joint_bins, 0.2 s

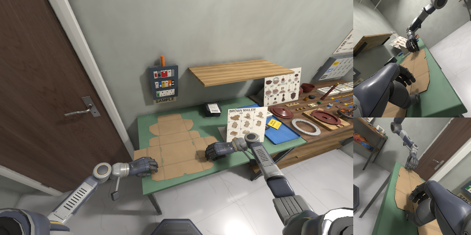R joints 54 42 -62 57 98 -93 -101, 453 -204 24, -2 42 -91, -5 90 42, 29, tips 15 26 124, 21 70 125, 4 69 125, -12 70 122, -28 72 109. L joints 97 43 -116 98 101 -49 -80, 377 132 23, 16 -39 -91, -35 84 -42, 29, tips 15 -26 124, 21 -69 125, 4 -70 125, -12 -70 122, -28 -72 109. Torso joints 582. Base. Head 0 43. Camera 115 0 668, 73 0 -68, 0 -100 0

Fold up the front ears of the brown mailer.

128 128 128 128 128 128 128 84 128 127 129 128 128 128 128 128 128 128 128 128 128 128 128 128 128 128 128 128 128 128 84 128 128 128 128 128 128 128 128 128 128 128 128 128 128 128 128 128 128 128 128 128
